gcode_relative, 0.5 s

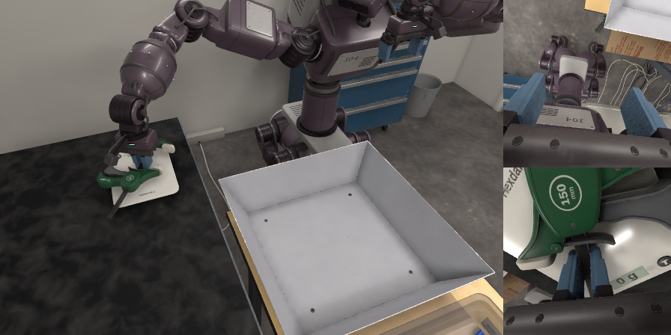R 439 -808 207, 0 2 -100, -53 -85 -1, 12. L 458 -39 406, 0 0 -100, 0 -100 0, 94. Camera 1223 -782 875, -68 25 -69, 35 94 0

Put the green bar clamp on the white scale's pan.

T1 G91 G1 X-3.1 Y-5.4 Z-10.1 A0.0 B-0.3 C0.1 S0.0
T2 G91 G1 X0.0 Y0.1 Z0.0
